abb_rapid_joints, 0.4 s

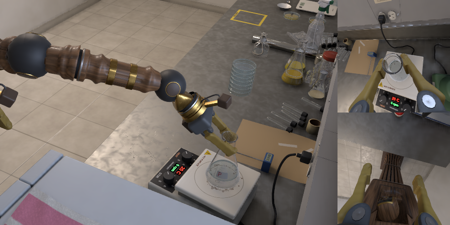R joints 135 4 76 91 135 82 -102, 361 54 1233, 0 0 -100, 0 -100 0, 100. L joints 110 -7 -46 51 68 -30 -28, 760 396 1121, 69 21 -69, 29 -96 0, 33. Torso joints 475. Camera 893 -273 1716, -32 73 -61, 90 43 4
T_ROB_R: MoveAbsJ [135.5,3.9,75.5,91.0,134.8,81.9,-102.1], vmax, fine, tool0;
T_ROB_R: g_MoveTo 100.0;
T_ROB_L: MoveAbsJ [110.3,-6.6,-46.3,51.3,68.3,-29.5,-27.7], vmax, fine, tool0;
T_ROB_L: g_MoveTo 32.6;
Set_torso [475.3];

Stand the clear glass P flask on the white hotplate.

T_ROB_L: MoveAbsJ [110.1,-6.5,-45.7,51.6,68.6,-29.0,-28.2], vmax, fine, tool0;
T_ROB_L: g_MoveTo 0.0;
